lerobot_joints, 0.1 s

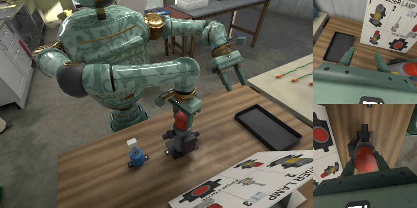R joints 110 -2 -100 66 -108 102 -57, 524 52 183, 0 0 -100, -100 -4 0, 54. L joints 73 66 -54 124 75 -81 -111, 563 283 250, 75 -13 -65, -17 -99 -1, 60. Torso joints 285. Base. Camera 798 -211 637, -62 36 -70, 57 82 -8
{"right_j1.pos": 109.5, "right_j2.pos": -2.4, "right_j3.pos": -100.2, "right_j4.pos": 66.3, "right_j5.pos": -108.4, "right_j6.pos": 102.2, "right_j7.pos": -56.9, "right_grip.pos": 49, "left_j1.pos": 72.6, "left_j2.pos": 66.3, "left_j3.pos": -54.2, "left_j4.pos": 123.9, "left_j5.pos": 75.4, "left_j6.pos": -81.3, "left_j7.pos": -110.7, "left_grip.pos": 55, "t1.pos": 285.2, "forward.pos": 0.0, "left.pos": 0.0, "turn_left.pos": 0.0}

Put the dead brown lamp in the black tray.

{"right_j1.pos": 111.3, "right_j2.pos": -3.4, "right_j3.pos": -102.4, "right_j4.pos": 65.3, "right_j5.pos": -105.4, "right_j6.pos": 101.4, "right_j7.pos": -86.2, "right_grip.pos": 40, "left_j1.pos": 72.5, "left_j2.pos": 66.4, "left_j3.pos": -54.2, "left_j4.pos": 123.9, "left_j5.pos": 75.4, "left_j6.pos": -81.2, "left_j7.pos": -110.7, "left_grip.pos": 55, "t1.pos": 285.3, "forward.pos": 0.0, "left.pos": 0.1, "turn_left.pos": 0.0}
